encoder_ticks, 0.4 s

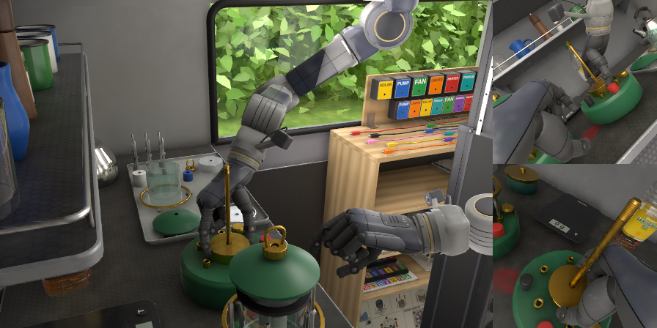R joints 34 54 -81 88 33 -61 61, 568 -51 74, 1 31 -95, 100 -3 0, 41, tips 16 10 125, 16 87 126, 6 45 63, -10 43 56, -22 42 51. L joints 86 49 -127 111 -38 -9 78, 459 88 88, 52 -37 -77, -63 44 -64, 29, tips 15 -16 124, 15 -77 125, 6 -44 74, -10 -40 66, -21 -39 59. Torso joints 643. Base. Camera 858 524 503, -45 -80 -40, -87 50 0
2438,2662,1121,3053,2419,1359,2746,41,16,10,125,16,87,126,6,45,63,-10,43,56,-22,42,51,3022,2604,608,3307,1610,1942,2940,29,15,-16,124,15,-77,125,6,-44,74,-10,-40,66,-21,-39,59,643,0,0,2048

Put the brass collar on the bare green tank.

2437,2665,1127,3060,2418,1347,2752,47,16,5,124,15,92,126,6,45,63,-10,43,56,-21,42,51,3022,2604,607,3307,1610,1942,2940,29,15,-17,124,15,-77,125,6,-44,74,-10,-40,66,-21,-39,60,643,0,0,2048
